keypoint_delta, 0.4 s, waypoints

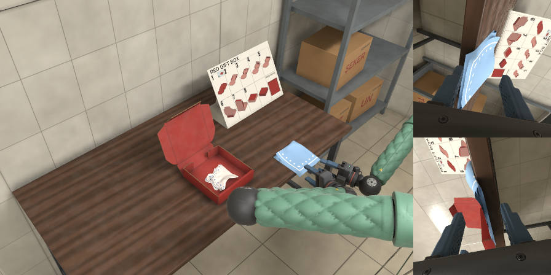R 501 1213 1136, -83 0 55, 0 100 0, 51. L 420 1182 1066, -45 27 85, -18 -96 20, 52. Base. Camera 1214, 0 68 74, 100 0 0

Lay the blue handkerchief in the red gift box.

R500500500 L504556496505440494481445520 B500500500
